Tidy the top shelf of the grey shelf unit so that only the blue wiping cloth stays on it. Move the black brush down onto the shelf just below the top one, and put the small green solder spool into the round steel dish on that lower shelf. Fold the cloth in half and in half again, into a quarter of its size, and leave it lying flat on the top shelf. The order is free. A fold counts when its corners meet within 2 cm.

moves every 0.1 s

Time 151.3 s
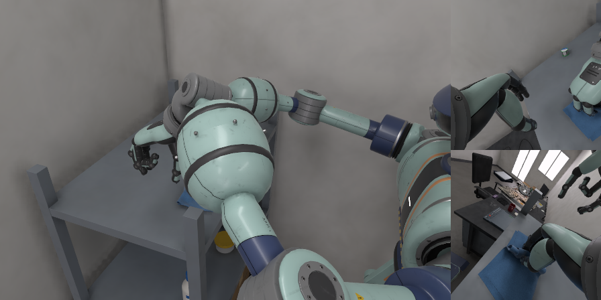C531 R489631422500600499464499407000t516543622i523556624m506555623r490543556e566603481 L469598391496600502591505458053t515487625i524420625m506419625r490460566e523581305

Rt502520491
hold
Ri498488496m499490495
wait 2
Rt502521490i498488495
R502497500500500500500
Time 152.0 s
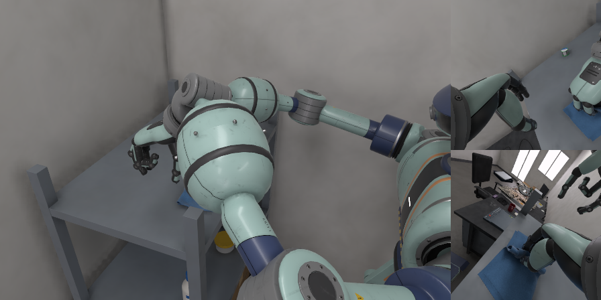C531 R489630422500600499464499407000t516542622i523556625m505554623r490543556e566603481 L469598391496600502591505458053t515487625i524420625m506419625r490460566e523581305

R502490499
R502480499501500500500
R504470499
R507468500501502500500
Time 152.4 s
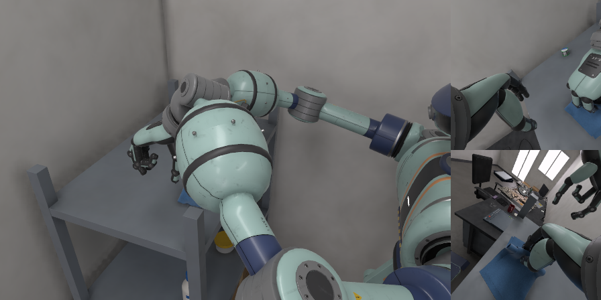C531 R489623422501600499464500407000t516543622i523556625m505554623r490543556e566599479 L468598391496600502591504458053t515487625i524420625m506419625r490460566e523581305

R509474501501507500500
R510482502501512499500
R510488503501516499500e504490503
R510492503501518499500e507490506
